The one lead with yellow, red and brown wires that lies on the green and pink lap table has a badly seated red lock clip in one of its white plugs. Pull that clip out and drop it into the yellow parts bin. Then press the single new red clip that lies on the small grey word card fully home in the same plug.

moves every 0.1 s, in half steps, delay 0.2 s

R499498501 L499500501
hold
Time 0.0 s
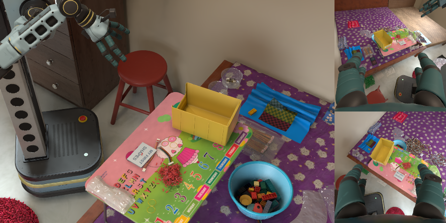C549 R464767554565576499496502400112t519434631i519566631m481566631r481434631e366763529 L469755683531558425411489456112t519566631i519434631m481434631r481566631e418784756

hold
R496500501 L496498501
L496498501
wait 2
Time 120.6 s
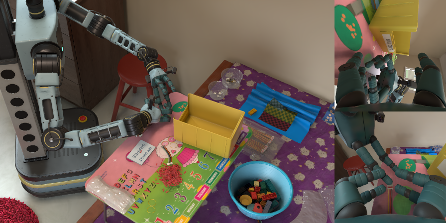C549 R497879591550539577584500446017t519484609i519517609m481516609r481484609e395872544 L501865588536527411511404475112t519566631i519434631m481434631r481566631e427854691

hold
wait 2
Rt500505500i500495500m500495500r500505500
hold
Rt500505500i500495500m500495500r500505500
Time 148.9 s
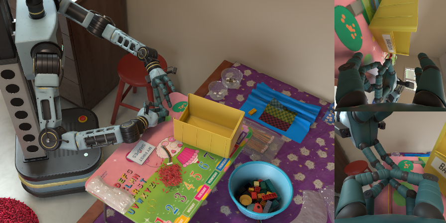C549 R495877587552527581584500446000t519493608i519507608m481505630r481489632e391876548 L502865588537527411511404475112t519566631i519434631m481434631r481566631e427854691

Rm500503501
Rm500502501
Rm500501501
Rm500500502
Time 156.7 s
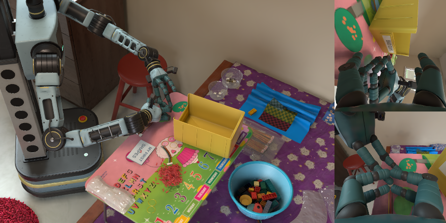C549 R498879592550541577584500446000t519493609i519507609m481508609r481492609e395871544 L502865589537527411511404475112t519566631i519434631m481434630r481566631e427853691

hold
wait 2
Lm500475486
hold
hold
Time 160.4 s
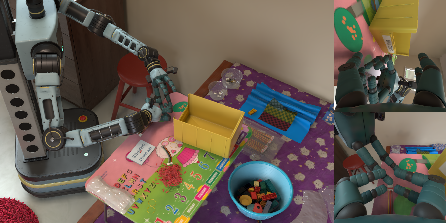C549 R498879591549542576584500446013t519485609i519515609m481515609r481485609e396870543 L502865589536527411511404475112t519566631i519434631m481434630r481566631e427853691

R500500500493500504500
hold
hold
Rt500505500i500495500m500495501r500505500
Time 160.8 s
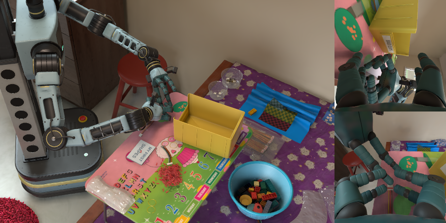C549 R498879592548548574584500446013t519485609i519515609m481515609r481485609e397868541 L502865589536527411511404475112t519566631i519434631m481434632r481566631e427853691

hold
Rt500505500i500495500m500495500r500505500
Rt500505500i500495500m500495500r500505500
Rt500505500i500495500m500495500r500505500 Lm500475484
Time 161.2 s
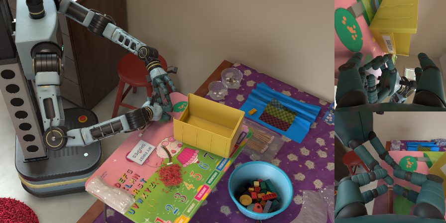C549 R498879592548548574584500446007t519489609i519512609m481512609r481488609e397868541 L502865589536527411511404475112t519566631i519434631m481434632r481566631e427853691

Rt500505500i500495500m500495500r500505500
Rt500502498i500497498m500496498r500504498
Rt500503497i500495496m500494496r500506496 Lm500475484
R501502501t500502498i500497498m500496497r500505497
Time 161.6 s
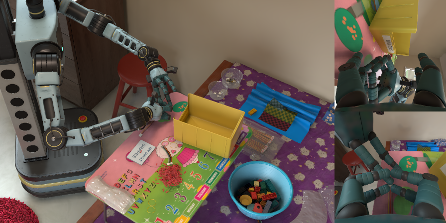C549 R498879591548548574584500446000t519494610i519507610m481508610r481492610e397868541 L502865589536527411511404475112t519566631i519434631m481434632r481566631e427853691

hold
hold
Ri500497498
R499502499i500498498
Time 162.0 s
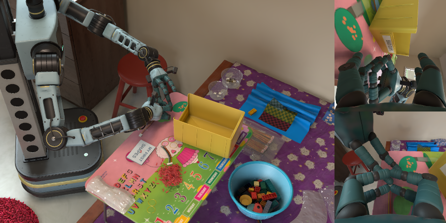C549 R498879592548548574584500446000t519494609i519507609m481507610r481492610e397868541 L502865589537527411511404475112t519566631i519434631m481434631r481566631e427853691

R497502497t500501499
hold
hold
R497500497
R497498497r500504497
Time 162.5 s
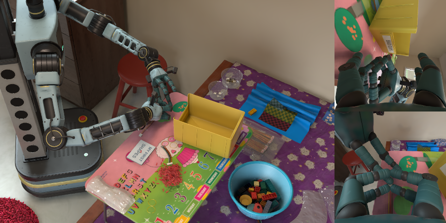C549 R497879591548548574584500446000t519494609i519507609m481508610r481492610e397868541 L502865589537527411511404475112t519566631i519434631m481434631r481566631e427853691

hold
hold
Rt500501499
R497498497
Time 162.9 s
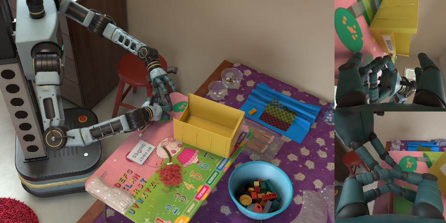C549 R497879591548548574584500446000t519494609i519507609m481508610r481493610e397868541 L502865589536527411511404475112t519566631i519434631m481434631r481566631e427853691

Lm500474485
R497496494499500501500i500499499
hold
hold
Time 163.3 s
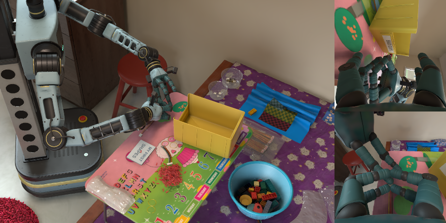C549 R497879591548548574584500446000t519494609i519507609m481508611r481493610e397868541 L502865589536527411511404475112t519566631i519434631m481434631r481566631e427853691

hold
R497498497
R497496497 Lm500474483
hold
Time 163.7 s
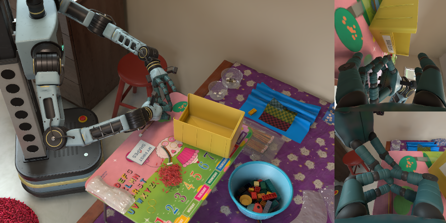C549 R497879591547548574584500446000t519494609i519507609m481508611r481492611e397868541 L502865589536527411511404475112t519566631i519434631m481434632r481566631e427853691

hold
Lm500475483
hold
Lm500474483
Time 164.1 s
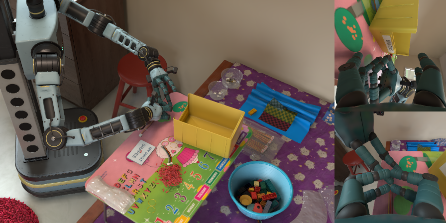C549 R497879591547548574584500446000t519494609i519507609m481508611r481493611e397868541 L502865589536527411511404475112t519566631i519434631m481434632r481566631e427853691

hold
hold
R496494496
hold
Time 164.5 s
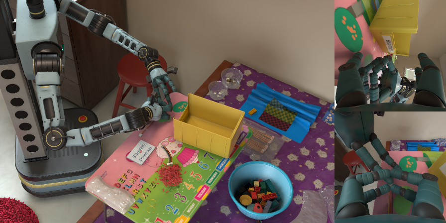C549 R497879591547548574584500446000t519494609i519507609m481508611r481493611e397868541 L502865589536527411511404475112t519566631i519434631m481434630r481566631e427853691

hold
R499498499
Lm500474485
hold
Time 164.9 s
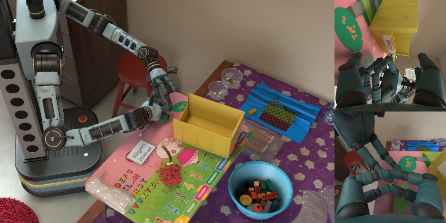C549 R497878590547548573584500446000t519494609i519507609m481506609r481494609e397868541 L502865589536527411511404475112t519566631i519434631m481434630r481566631e427853691

hold
Rr500502498
Rm500498498
Rt500498500i500501499m500501499r500499499
Rt500493500i500506500m500506500r500494500
Rt500491500i500509500m500509500r500491500
hold
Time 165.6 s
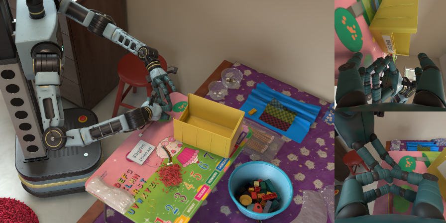C549 R497878590547549573584500446000t519492609i519508608m481508609r481492609e397868541 L502865589536527411511404475112t519566631i519434631m481434631r481566631e427853691

Ri500504500
Rm500502500r500498500
Lm500474485
hold
Rt500501500m500499500r500501500
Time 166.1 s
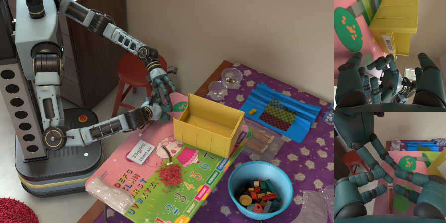C549 R497878590547549573584500446014t519485609i519515609m481515609r481485609e397868541 L502865589536527411511404475112t519566631i519434631m481434631r481566631e427853691

hold
R501500501
hold
hold
R500502500503500497500
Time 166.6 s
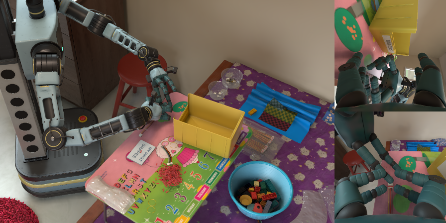C549 R497878591547549573584500446014t519485609i519515609m481514609r481486609e397868541 L502865589536527411511404475112t519566631i519434631m481434632r481566631e427853691

R499502501509500495500
R499504501510500493500 Lm500475483
R500504503512500492500
R501506501510500493500 Lm500475482
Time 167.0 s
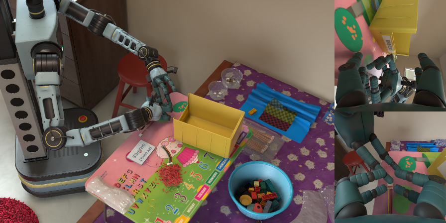C549 R497878591548546575584500446014t519486609i519515609m481514609r481486609e396870542 L502865589536527411511404475112t519566631i519434631m481434632r481566631e427853691

R501504501510500493500
R500502500507500496500 Lm500474484
hold
R499500501501500499500
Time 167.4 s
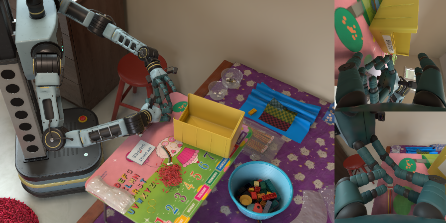C549 R497879591550539578584500446014t519486609i519515609m481514609r481486609e395872545 L502865589536527411511404475112t519566631i519434631m481434629r481566631e427853691

hold
Lm500474486
hold
hold
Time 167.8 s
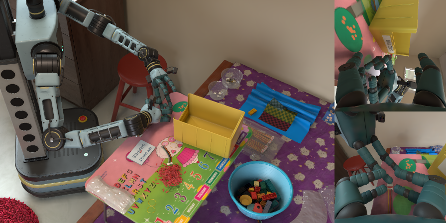C549 R497879591550537578584500446014t519486609i519515609m481514609r481486609e395873545 L502865589537527411511404475112t519566631i519434631m481434629r481566631e427853691

R500498503
hold
hold
R500500500
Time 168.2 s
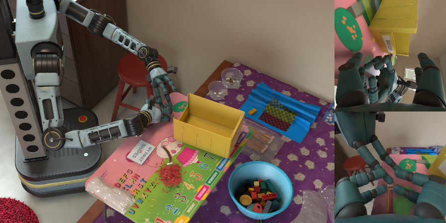C549 R497879591550537578584500446014t519486609i519515609m481514609r481486609e395873545 L502865589536527411511404475112t519566631i519434631m481434632r481566631e427853691

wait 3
Rt500505500i500495500m500495500r500505500
Lm500475484
Rt500505500m500495500r500505500
Rt500505500i500495500m500495500r500505500
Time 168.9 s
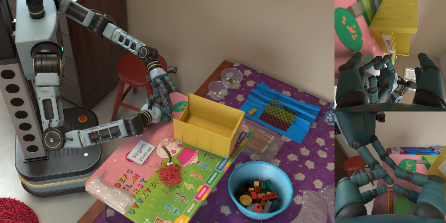C549 R497879591550537578584500446007t519489609i519512609m481511609r481489609e395873545 L502865589536527411511404475112t519566631i519434631m481434632r481566631e427853691

Rt500505500i500495500m500495500r500505500
Rt500505500i500495500m500495500r500505500 Lm500474484
Rt500501500i500497500m500499499r500501499
Rt500500499i500499498m500497497r500503497
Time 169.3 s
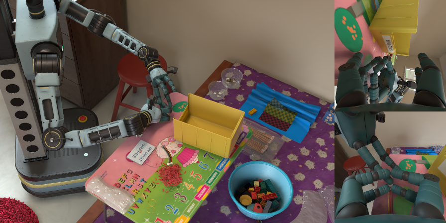C549 R497879591550537578584500446000t519494609i519508609m481508610r481491610e395873545 L502865589536527411511404475112t519566631i519434631m481434631r481566631e427853691

Rt500502498i500497498m500496497r500504497
hold
hold
hold
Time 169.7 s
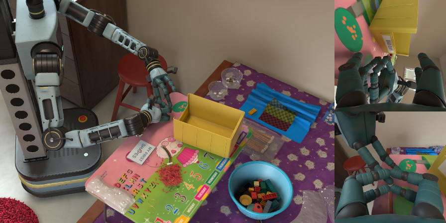C549 R497879591550537578584500446000t519494609i519507609m481508609r481492609e395873545 L502865589536527411511404475112t519566631i519434631m481434631r481566631e427853691

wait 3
Ri500498499
Rt500501500
hold
Rt500501499
hold
hold
R501502501496500504500
R501502501490500507500t500501499e508480482
R501504504484500509500i500499498
R501504504484500509500
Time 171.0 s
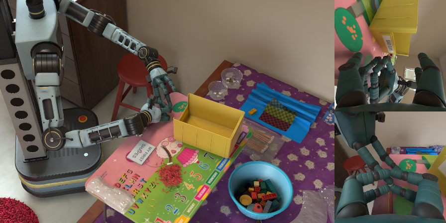C549 R497879591550539577584500446000t519494609i519507609m481508609r481492610e395872545 L502865589536527411511404475112t519566631i519434631m481434631r481566631e427853691

R501504504485500511500
R503504503485500511500 L500512503
hold
R501504501494500503500i500498499
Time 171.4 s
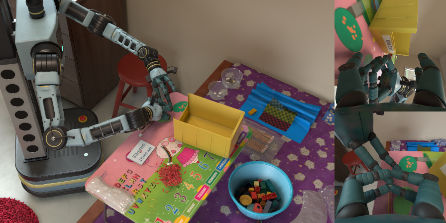C549 R498879592547551573584500446000t519494608i519508608m481508609r481492609e398867540 L502865589536527411511404475112t519566631i519434631m481434631r481566631e427853691

hold
hold
R499502499 L500512500
R497500497
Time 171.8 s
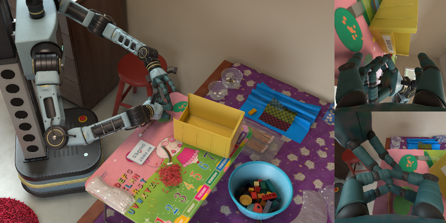C549 R498880592546553571584500446000t519494608i519507608m481507609r481492609e399865539 L502865589537527411511404475112t519566631i519434631m481434631r481566631e427853691

R496498496
R496498496
R496496496
R496496496 L500512503m500473483
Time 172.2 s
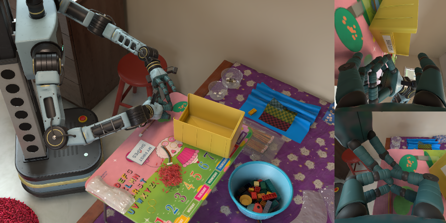C549 R498879592546553571584500446000t519494608i519507608m481508610r481492610e398865539 L502865589536527411511404475112t519566631i519434631m481434631r481566631e427853691

hold
hold
hold
hold
R497498494
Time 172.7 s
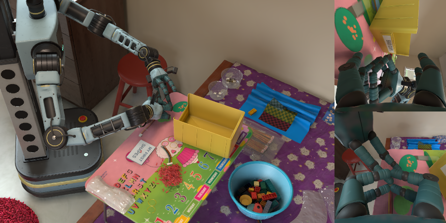C549 R497879591546553571584500446000t519494608i519507608m481508611r481493610e398866539 L502865589536527411512404475112t519566631i519434631m481435631r481566631e427853691

hold
L499510501
Lm500472483
hold
hold
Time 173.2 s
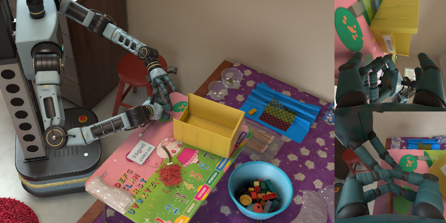C549 R497879591546553572584500446000t519494608i519507608m481508611r481492611e398866539 L502865589536527411512404475112t519566631i519434631m481434631r481566631e427853691

R496494493
R495492491
hold
Lm500472482
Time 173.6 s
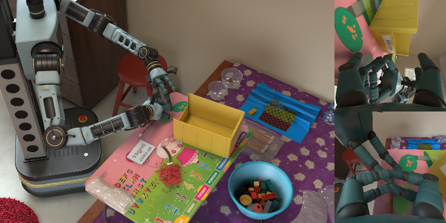C549 R497879591546553571584500446000t519494608i519507608m481507610r481493610e398865539 L502865589536527411511404475112t519566631i519434631m481434632r481566631e427853691

hold
hold
hold
hold
Lm500473481
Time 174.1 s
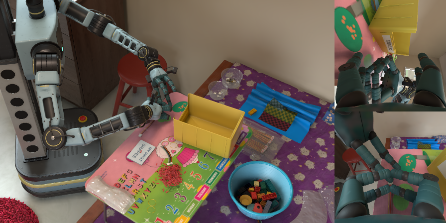C549 R497878590546553571584500446000t519494608i519507608m481506609r481494609e398865539 L502865589536527411511404475112t519566631i519434631m481434632r481566631e427853691

R503498503
Rm500498498
Rr500502498
R499500501 L500510503
Lm500472483
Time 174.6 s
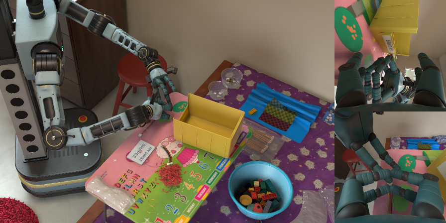C549 R497878590546553571584500446000t519494608i519507608m481506609r481494609e398865539 L502865589536527411511404476112t519566631i519434631m481434630r481566631e427853691

Rm500499499r500501499
Rt500498500i500501500m500501499r500499499
Rt500493500i500505500m500506500r500494500
Rt500491500i500508500m500509500r500492500
Ri500507501r500492501
hold
Rm500502500r500498500
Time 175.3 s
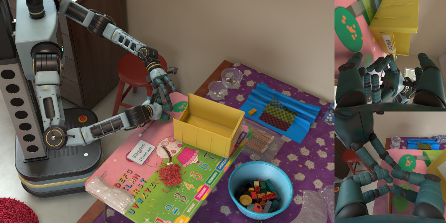C549 R497878590546553571584500446009t519487609i519512608m481512609r481488609e398865539 L502865589536527411511404476112t519566631i519434631m481434630r481566631e427853691

Ri500500501m500500501 Lm500472484
Ri500499500m500499500 Lm500473485
Lm500474486
hold
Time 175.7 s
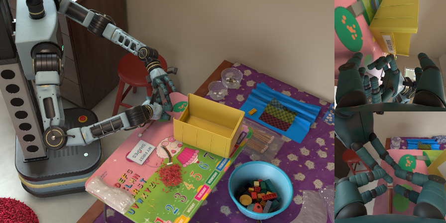C549 R497878590546553571584500446014t519485609i519515609m481515609r481485609e398865539 L502865589536527411511404476112t519566631i519434631m481434631r481566631e427853691

hold
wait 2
R499500499 Lm500474483
Lm500474483
hold
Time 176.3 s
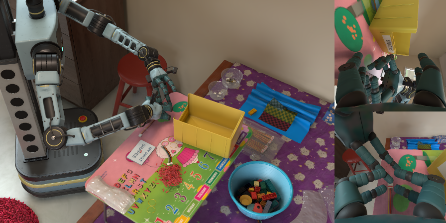C549 R497878590546553571584500446013t519485609i519514609m481515609r481485609e398865539 L502865589536527411512404475112t519566631i519434631m481434632r481566631e427853691

hold
Lm500474483
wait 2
R500500500507500496500 Lm500473483
R500502500512500492500
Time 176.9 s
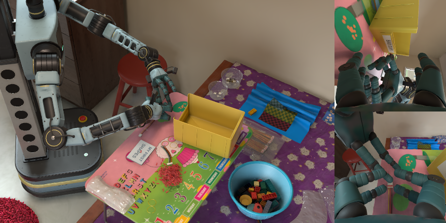C549 R497878590546553571584500446013t519485609i519514609m481515609r481485609e398865539 L502865589536527411511404475112t519566631i519434631m481435631r481566631e427853691

R500504500517500489500
R499504501519500488500
R499504501519500488500 Lm500473484
R500502500519500488500
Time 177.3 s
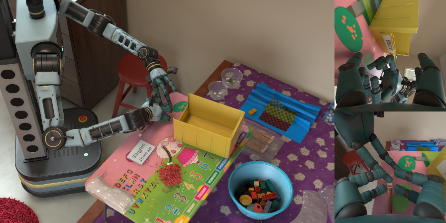C549 R497878590548545575584500446013t519485609i519514609m481515609r481485609e396869542 L502865589536527411511404475112t519566631i519434631m481434630r481566631e427853691

R501502501
hold
R500502503501500499500
hold
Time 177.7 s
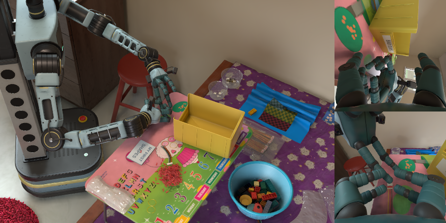C549 R497879590551535579584500446013t519485609i519514609m481515609r481485609e394873545 L502865589536527411511404475112t519566631i519434631m481434630r481566631e427853691

hold
hold
R500498500503500497500
R500498500507500496500 Lm500473484
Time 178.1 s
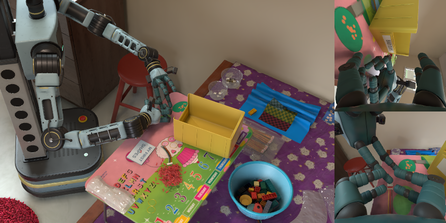C549 R497879590551534579584500446013t519485609i519514609m481515609r481485609e394873545 L502865589536527411511404475112t519566631i519434631m481434631r481566631e427853691

R500498500
Lm500474485
hold
hold
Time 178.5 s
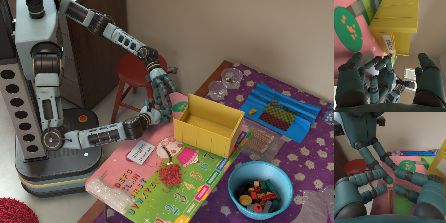C549 R497879590551531580584500446013t519485609i519514609m481515609r481485609e394874547 L502865589536527411511404475112t519566631i519434631m481434631r481566631e427853691

Rt500504501i500495500m500495500r500505500
hold
Rt500505500i500495500m500495500 Lm500474483
Rt500505500i500495500m500495500r500505500
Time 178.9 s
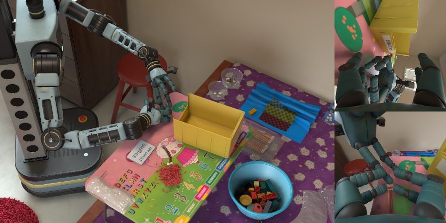C549 R497879590551531580584500446010t519487609i519513609m481513609r481487609e394874547 L502865589536527411511404475112t519566631i519434631m481434632r481566631e427853691

Rt500505500i500495500m500495500r500505500
Rt500505500i500495500m500495500r500505500
Rt500501498i500498498m500498498r500502498 Lm500473483
Rt500504495i500493493m500492493r500508493
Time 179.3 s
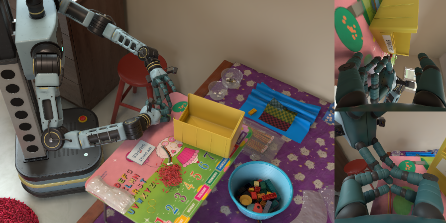C549 R497879590551531580584500446000t519493610i519507610m481508610r481491610e394874547 L502865589536527411511404475112t519566631i519434631m481434631r481566631e427853691

Rt500501498i500497496m500496496r500505496
Rt500499500i500500499m500498498r500502498
Rt500499501
hold
